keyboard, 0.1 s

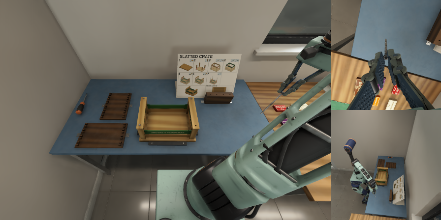R 487 353 373, -1 100 0, -54 0 84, 9. Base. Head 0 53. Camera 688, 0 79 61, 100 0 0

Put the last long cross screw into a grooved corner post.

> x9 B -2 9 0.0
